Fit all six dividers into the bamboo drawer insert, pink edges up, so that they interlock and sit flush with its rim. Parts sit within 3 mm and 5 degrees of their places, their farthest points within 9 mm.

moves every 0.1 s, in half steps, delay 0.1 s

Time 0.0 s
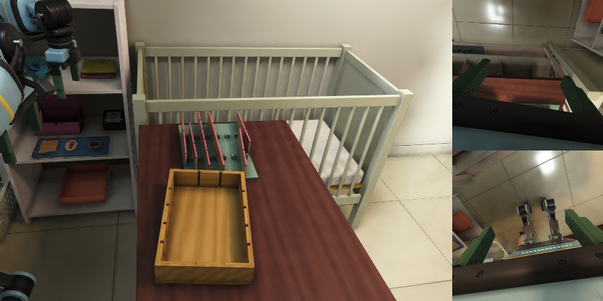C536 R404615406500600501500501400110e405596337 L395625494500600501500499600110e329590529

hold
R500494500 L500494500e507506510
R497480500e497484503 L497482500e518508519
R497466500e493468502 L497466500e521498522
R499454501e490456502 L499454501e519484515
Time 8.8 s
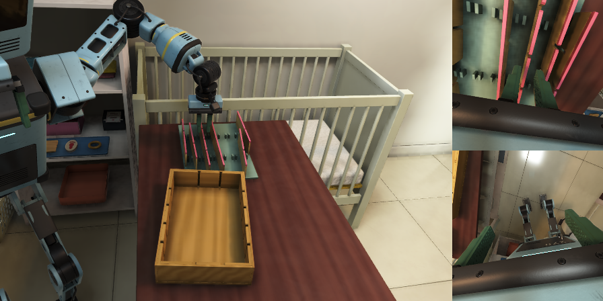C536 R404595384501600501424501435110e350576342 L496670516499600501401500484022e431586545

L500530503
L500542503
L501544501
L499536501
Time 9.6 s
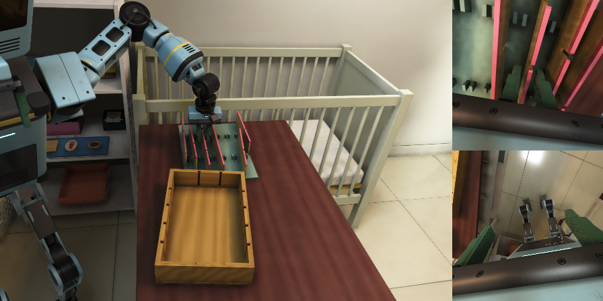C536 R404595384501600501424501435110e350576342 L496681517500600502401500484022e435588544

L500500500499500499478
hold
hold
hold
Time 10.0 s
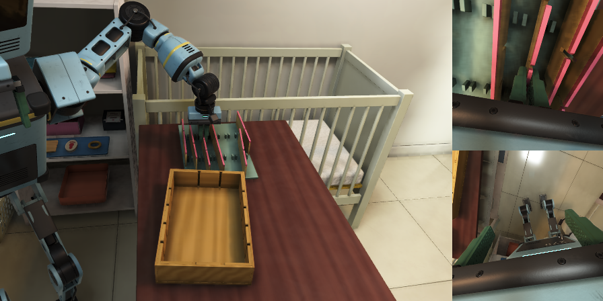C536 R404595384501600501424501435110e350576342 L496681517500600501401501484005e435588544

hold
hold
L500484500
L500464500
L500434500
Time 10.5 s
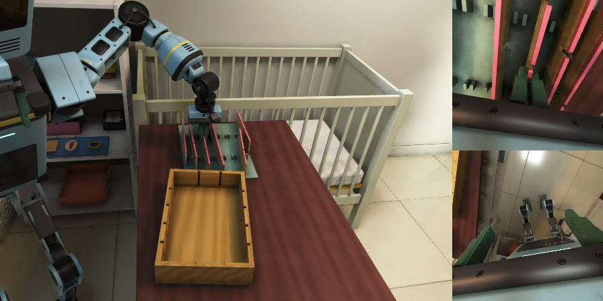C536 R404595384501600501424501435110e350576342 L496677517501600501401501484004e434587544

L501414499e472480504
L500412497500496500500
L500426494500492500500
L504452487500482500500
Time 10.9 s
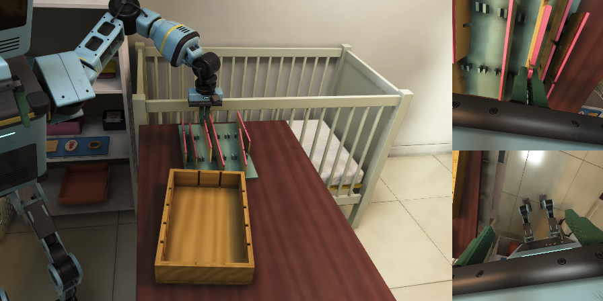C536 R404595384501600501424501435110e350576341 L496662517501600502402501482004e429583545

L506472479500474500500
L506488470500468500500
L506498464500464500500
L507500460500462500500
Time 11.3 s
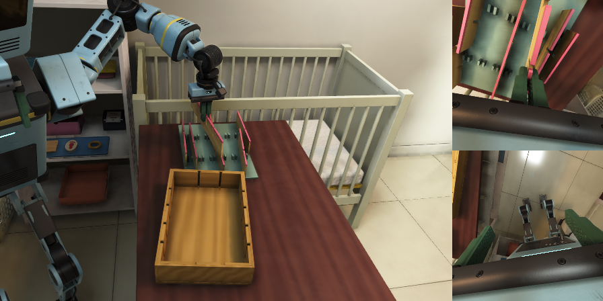C536 R404595384501600501424501435110e350576341 L497656510500600502409501459004e431579541

L507500457499462499500
L506500456499464499500
L507500457500464500500
L508500456500462500500
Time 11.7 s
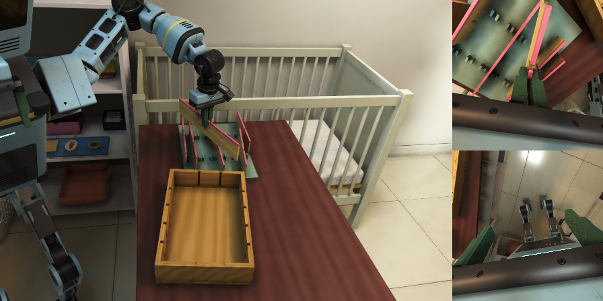C536 R404595384501600500424501435110e350576342 L498656501500600502424501435004e436577537

L508500456499462499500
L507500457499462499500
L507500457499462499500e523498481
L507500457500462500500
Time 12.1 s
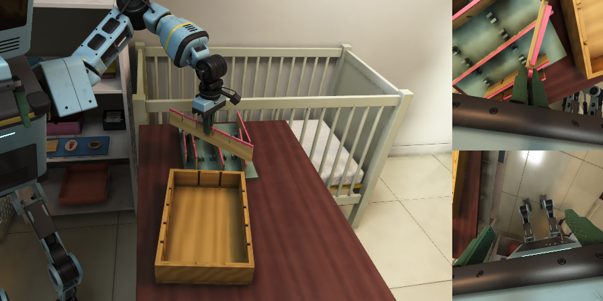C536 R404595384501600501424501435110e350576342 L500656491501600501446501416004e441575533

L507500457500462500500
L508498459499464499500
L507498457497464500500
L507500457499462501500
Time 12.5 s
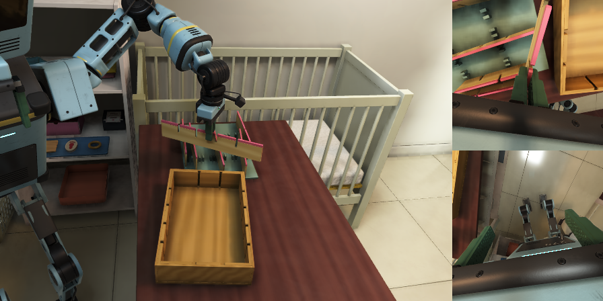C536 R404595384501600501424501435110e350576342 L502656482501600500471501404004e446574527

L507500457500462500500
L507500457499462499500
L507498457499462499500
L508498459500462500500
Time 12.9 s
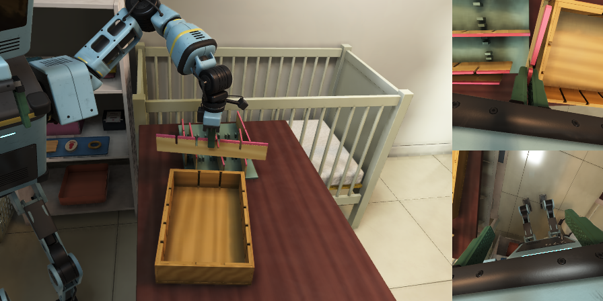C536 R404595384501600500424501435110e350576342 L503656472501600500500500400004e450572520

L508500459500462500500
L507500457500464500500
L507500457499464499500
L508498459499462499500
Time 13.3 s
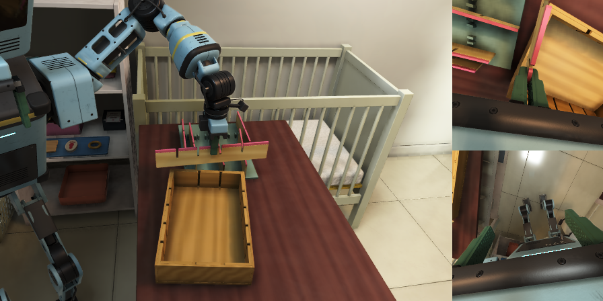C536 R404595384501600500424501435110e350576342 L505656464501600500525500403004e454570514

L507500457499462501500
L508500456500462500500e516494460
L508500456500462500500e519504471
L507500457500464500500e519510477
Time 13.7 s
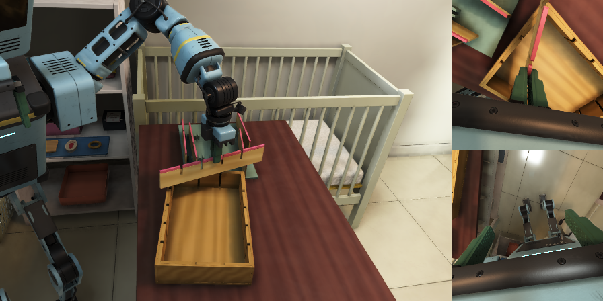C536 R404595384501600501424501435110e350576342 L506656455501600500552500414004e457568505

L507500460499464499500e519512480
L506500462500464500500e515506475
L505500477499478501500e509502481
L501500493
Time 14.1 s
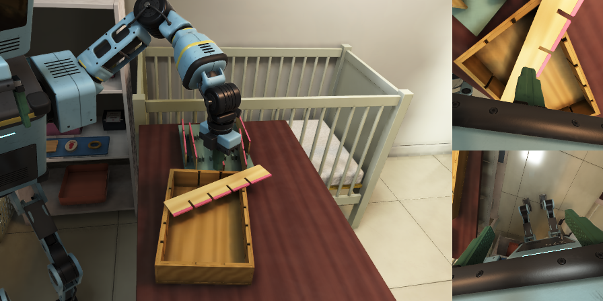C536 R404595384501600501424501435110e350576342 L508656446501600500572500431000e461569499

hold
L500500500500500500540
L504506496504500504540
L509510487509504508540
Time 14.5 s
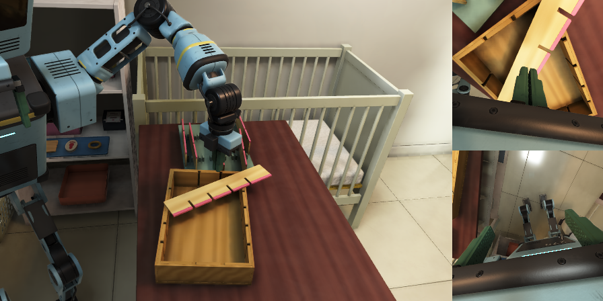C536 R404595384501600501424501435110e350576342 L508657445499600501573501431016e462570497

L513516480516506512534e532524448
L516522474522508518500e543540436
L516526474523508522500e547552429
L516526477526510525500e543560425
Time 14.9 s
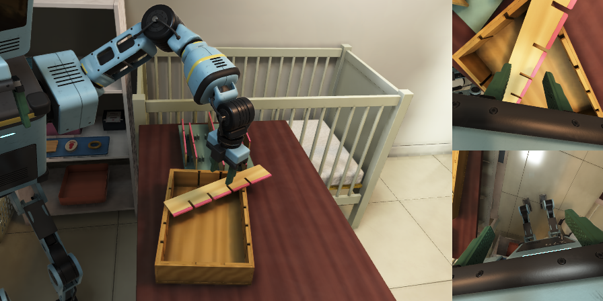C536 R404595384501600500424501435110e350576342 L511660441489598513568517429050e468575488

L511524483528510523500e538564426
L507524487528510523500e532566431
L503522494528510523500e523560426
L499520501529510524500e512554426
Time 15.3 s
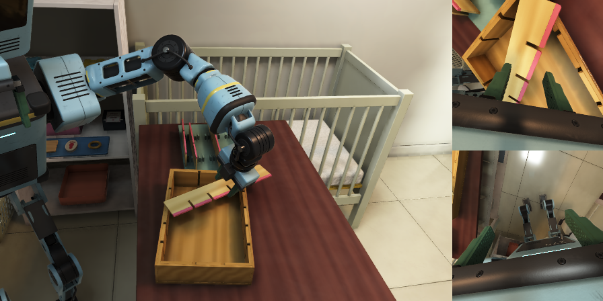C536 R404595384501600500424501435110e350576342 L513665437473590535557544431050e476588472

L496514504526510522500
L496512507522508520500
L495508509516506515500
L496506507512504508500
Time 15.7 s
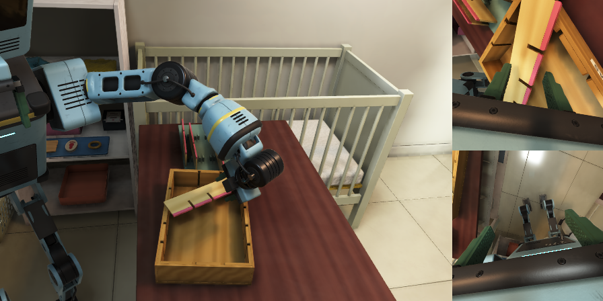C536 R404595384501600501424501435110e350576342 L512669438462575553543566438050e478601456

L499502504507502504500
hold
hold
L495510506
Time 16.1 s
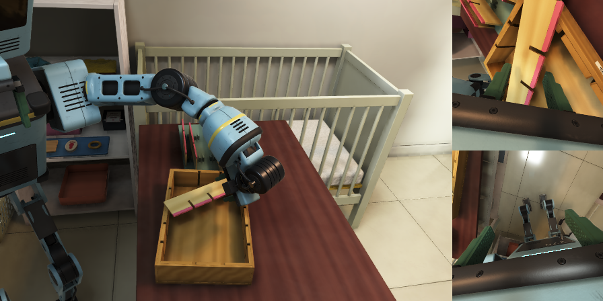C536 R404595384501600501424501435110e350576342 L512669439461573556541568440050e478602454

L489520515
L487524520499500501500
L486526517
L489520515
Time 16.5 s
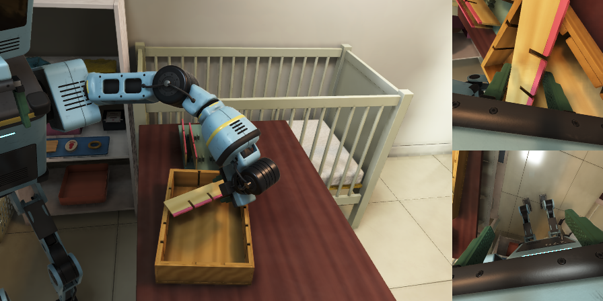C536 R404595384501600501424501435110e350576342 L509673442461573556541568440050e478601457

L492510509
L496498504
L497488503
L497478506
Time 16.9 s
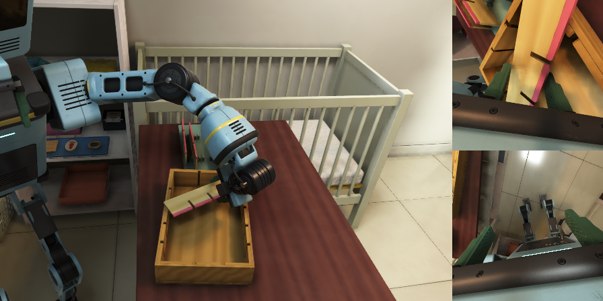C536 R404595384501600501424501435110e350576341 L508674444461573556541568439050e479600460

L496472507
L495472509
L495474506500500500484
L496480504
